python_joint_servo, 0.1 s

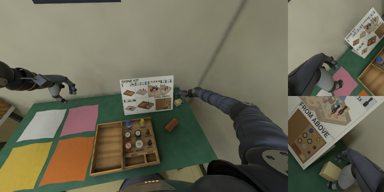R joints 50 48 -77 48 103 -26 -32, 620 -440 54, 0 0 -100, 97 25 0, 66, tips 15 7 125, 24 87 126, 6 87 125, -10 40 66, -22 39 59. L joints 84 70 -70 124 75 -73 35, 487 245 422, 0 0 -100, -94 34 0, 36, tips 15 -21 125, 24 -72 125, 6 -72 126, -10 -40 66, -21 -39 59. Torso joints 852. Base. Head -12 49. Camera 127 -16 761, 65 -14 -75, -21 -98 0
right.servo_j([0.881, 0.832, -1.337, 0.831, 1.789, -0.454, -0.554])
right.gripper.move(0.066)
right.move_thumb(0.015, 0.007, 0.125)
right.move_index(0.024, 0.087, 0.126)
right.move_middle(0.006, 0.087, 0.125)
right.move_ring(-0.010, 0.040, 0.066)
right.move_little(-0.022, 0.039, 0.059)
left.servo_j([1.467, 1.215, -1.223, 2.160, 1.315, -1.269, 0.618])
left.gripper.move(0.036)
left.move_thumb(0.015, -0.021, 0.125)
left.move_index(0.024, -0.072, 0.125)
left.move_middle(0.006, -0.072, 0.126)
left.move_ring(-0.010, -0.040, 0.066)
left.move_little(-0.021, -0.039, 0.059)
torso.move(0.852)
base.move(0.000, 0.000, 0.000)
head.move(-0.213, 0.849)

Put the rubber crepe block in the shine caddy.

right.servo_j([0.864, 0.808, -1.318, 0.794, 1.805, -0.448, -0.588])
right.gripper.move(0.065)
right.move_thumb(0.015, 0.006, 0.125)
right.move_little(-0.021, 0.039, 0.059)
